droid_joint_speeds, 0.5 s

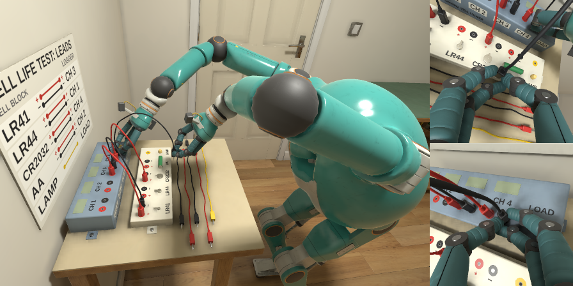R joints 131 62 -103 90 -94 33 -43, 707 -93 75, 56 38 -74, 36 -91 -20, 0, tips 0 -5 143, 12 15 148, -12 -4 143. L joints 146 40 -99 115 -113 75 44, 533 -38 107, 66 -6 -75, 25 -92 29, 0, tips 0 8 145, 12 -12 147, -12 0 143. Torso joints 322. Base. Camera 553 550 526, -18 -82 -55, -98 16 8

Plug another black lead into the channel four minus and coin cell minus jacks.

[0.04, 0.04, 0.02, 0.03, 0.03, 0.04, -0.02, 0.93, 0.000, -0.030, 0.009, 0.000, 0.028, 0.003, 0.000, 0.040, 0.009, 0.00, -0.07, 0.01, -0.08, 0.04, 0.06, 0.06, 1.00, 0.000, 0.000, 0.000, 0.000, 0.000, 0.000, 0.000, 0.000, 0.000, 0.000, 0.000, 0.000, 0.000]
